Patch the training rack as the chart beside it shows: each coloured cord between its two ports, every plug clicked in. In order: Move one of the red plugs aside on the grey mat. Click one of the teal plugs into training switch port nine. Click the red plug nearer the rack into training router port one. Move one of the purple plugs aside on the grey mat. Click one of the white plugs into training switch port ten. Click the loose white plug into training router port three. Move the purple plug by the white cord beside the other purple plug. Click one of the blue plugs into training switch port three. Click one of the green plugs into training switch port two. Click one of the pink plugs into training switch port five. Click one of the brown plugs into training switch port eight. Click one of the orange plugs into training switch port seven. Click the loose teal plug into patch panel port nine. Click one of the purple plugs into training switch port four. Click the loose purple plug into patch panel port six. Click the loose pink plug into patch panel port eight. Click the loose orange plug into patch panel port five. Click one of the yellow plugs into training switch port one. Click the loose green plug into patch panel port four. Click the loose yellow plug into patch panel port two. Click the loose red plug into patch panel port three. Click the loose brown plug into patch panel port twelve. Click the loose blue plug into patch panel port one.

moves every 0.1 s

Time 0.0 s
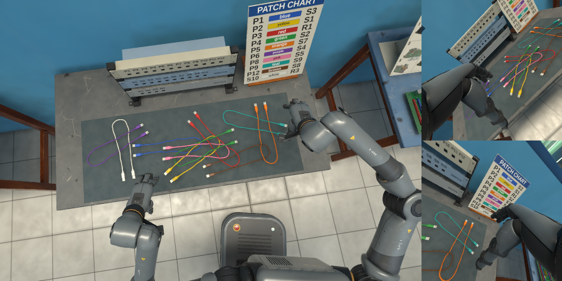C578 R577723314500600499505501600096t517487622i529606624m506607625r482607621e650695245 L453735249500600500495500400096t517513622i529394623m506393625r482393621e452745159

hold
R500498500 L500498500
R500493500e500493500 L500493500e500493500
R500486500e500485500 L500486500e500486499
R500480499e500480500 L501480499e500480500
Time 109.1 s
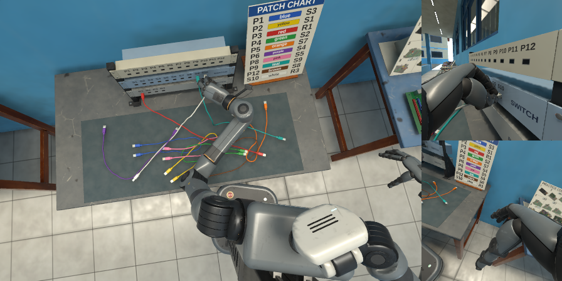C578 R676747273470595497494502600096t517487622i529606623m506607625r482607621e667715168 L503751367470558576587549497000t517463623i524452623m506441625r486457556e488757261

hold
hold
hold
L499501504500500500500
L499500499
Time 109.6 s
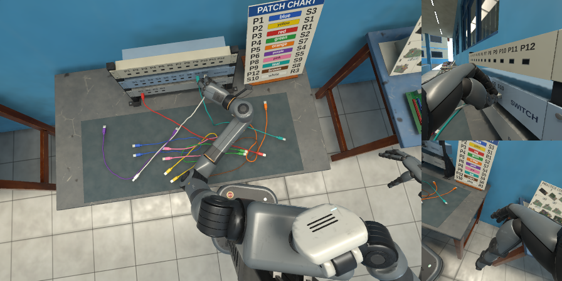C578 R676747273470595497494502600096t517487622i529606623m506607625r482607621e667715168 L503751368470558575587549497000t516463623i524452622m506441625r486457556e488757261

L499501497
L500500496500500501500
Lt501486495i500502499
L501499498t501489496i500501500m500510496
L500500499
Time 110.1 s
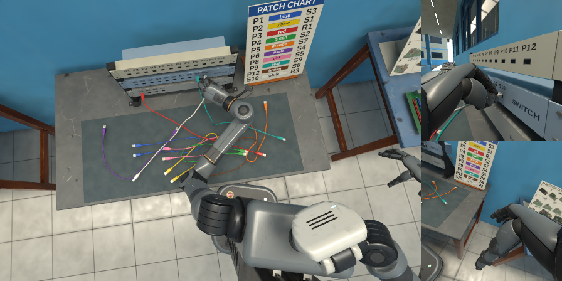C578 R676747274470595496494502600096t517487622i529606623m506607625r482607621e667715167 L503751366470558575587550496001t517463623i524451623m506440626r486457556e488758260

hold
Lt500489496
hold
hold
hold
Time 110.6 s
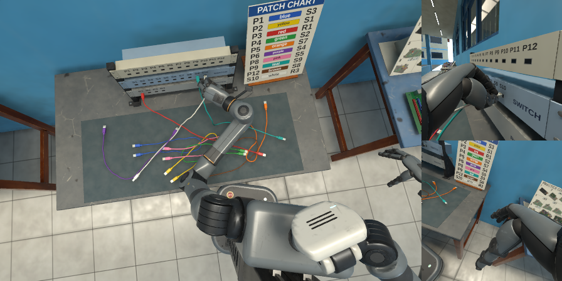C578 R676747274470595496494502600096t517487622i529606623m506607625r482607621e667715168 L503751366470558575587550497001t517463623i524451623m506440626r486457556e488758260

hold
L499501500500499497500e499499501
L499503500501499494500
L499502500501499495500
L499501499500499497500
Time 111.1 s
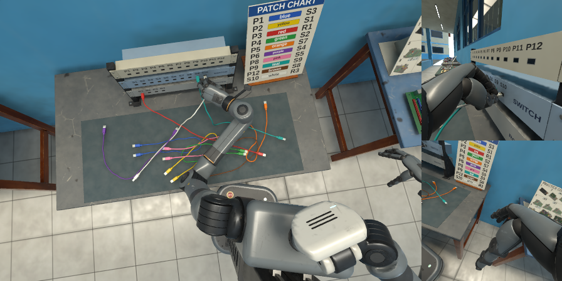C578 R675747274470595496494502600096t517487622i529606623m506607625r482607621e667715168 L503752366472559575590544498001t517463623i524451623m506440626r486457556e488758260

L499500500
hold
L500500500
hold
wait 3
L500500501501499500500
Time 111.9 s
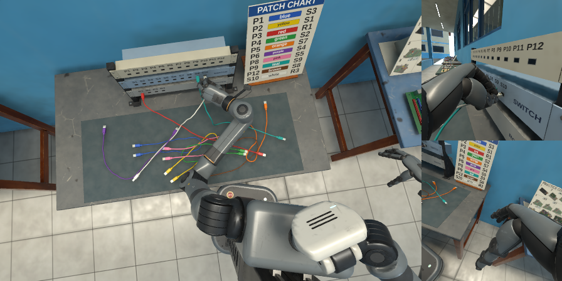C578 R676747274470595496494502600096t517487622i529606623m506607625r482607621e667715168 L503752366472560575590543499001t517463623i524451623m506440626r486457556e488758260

L500499501
L500499502
L500500503t499489497m500511495
L500500503
L499500504
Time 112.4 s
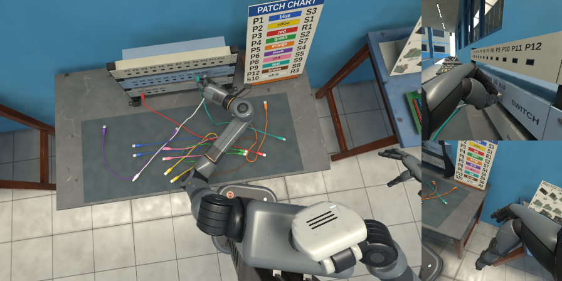C578 R676747274470595496494502600096t517487622i529606623m506607625r482607621e667715168 L503752367472559576590543500001t516463624i524451623m506440626r486457556e489758261

L499500505
L499500506
L499501507t501487495i500502499m500512494
L499502507t501486495i500503499m500513494
L499502506t502484494i500504498
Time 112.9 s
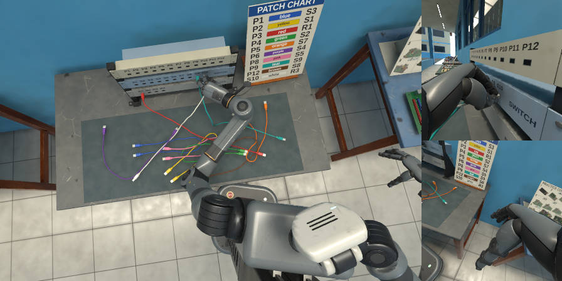C578 R676747274470595496494502600096t517487622i529606623m506607625r482607621e667715168 L502752369472559576590544500001t516463623i524452623m506441626r486457556e490757262

L500502505m500513494
hold
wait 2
Lt501490497i500502499m500508496
Lt500498500i500501500m500502500
Lt500501500i500499500m500499500
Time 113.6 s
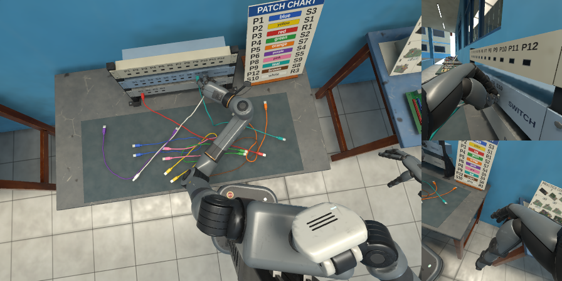C578 R676747274470595496494502600096t517487622i529606623m506607625r482607621e667715168 L502752369472559576590544500001t516463623i524452622m506440626r486457556e490757262

Lt500501500i500498500m500499500
Lt500502500i500497500m500498500
Lt500502499i500497500m500498499
L500501500t501507500i501488501m500494499r500501503
Lt501505500i501485501m500495498r500502506
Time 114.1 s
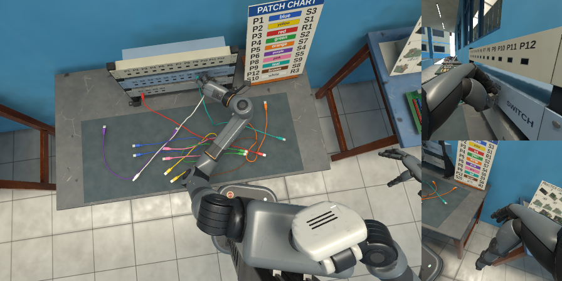C578 R676747274470595496494502600096t517487622i529606623m506607625r482607621e667715168 L503752370472559576590544499010t516467623i524446623m506436625r486457557e490757263

Li501488502r500502508
Li501490502r500501506
Lt500501500i501492502m500499500r500500504
L499500500i501492502
Li501492502m500501500r500500502
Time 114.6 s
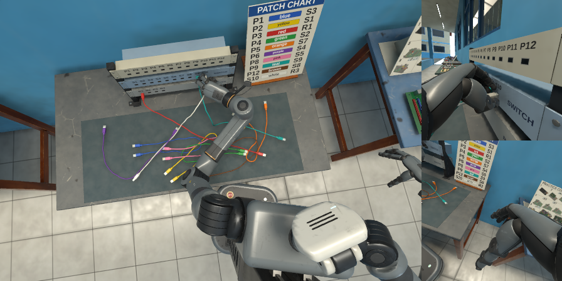C578 R676747274470595496494502600096t517487622i529606623m506607625r482607621e667715167 L503752370472559576590544499021t516471623i525435624m506433624r487459565e490757263

L499499499
L499500497503501502500
L498503492509503506500m500502500
L498505488513505510500i500502500
L499507486514507511500i500505499m500501501
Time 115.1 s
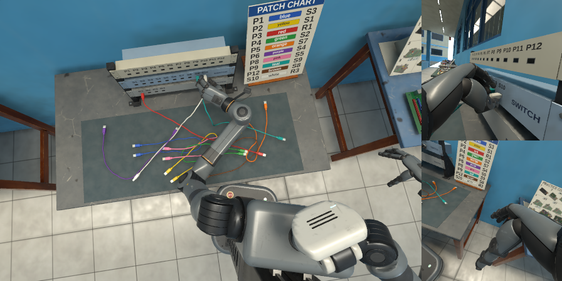C578 R676747274470595496494502600096t517487622i529606623m506607625r482607621e667715168 L502753367471548583586551501023t516471623i526430625m506435624r487459567e485758258

L499506488513506510500
L499504493508504506500
L500502498504502503500i500501500
Li500501500
hold
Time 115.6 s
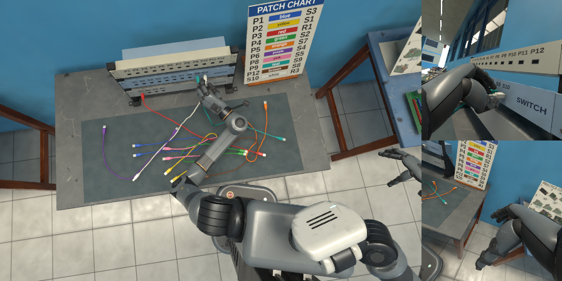C578 R676747274470595496494502600096t517487622i529606623m506607625r482607621e667715168 L502754363472533590581559503020t516472623i525434624m506435625r487459567e479757253

Lr500501500
hold
hold
hold
hold
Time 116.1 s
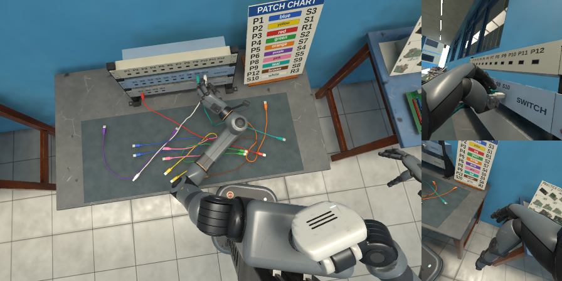C578 R676747274470595496494502600096t517487622i529606623m506607625r482607621e667715168 L502754363472534590581559503020t516471623i525435624m506435625r487460567e479757253

hold
hold
L500500497t500496500i500504500m500505500
L499501495499500499500
L499501496t500496500i500504500m500506500r500499500
